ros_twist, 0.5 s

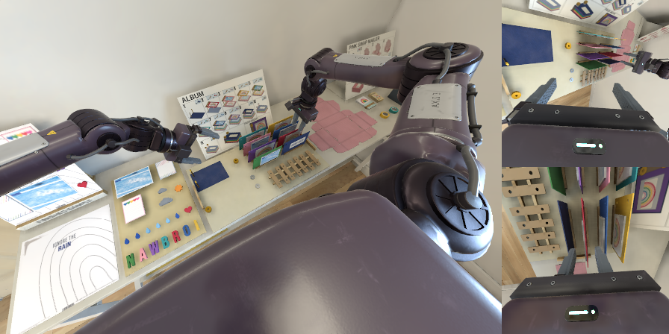R 497 -517 142, 7 0 -100, 100 -1 7, 36. L 497 -87 247, -1 -70 -71, -1 -71 70, 110. Base. Head -31 58. Camera 116 -38 699, 45 -27 -85, -51 -86 0

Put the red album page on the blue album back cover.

right_twist: {linear: {x: 0.001, y: 0.004, z: -0.001}, angular: {x: 0.00, y: 0.00, z: 0.00}}
right_gripper: {position: 0.036}
left_twist: {linear: {x: 0.000, y: 0.000, z: -0.078}, angular: {x: -0.01, y: -0.01, z: 0.00}}
left_gripper: {position: 0.110}
cmd_vel: {linear: {x: 0.000, y: 0.000}, angular: {z: 0.000}}
head: {pan: 0.00, tilt: 0.00}
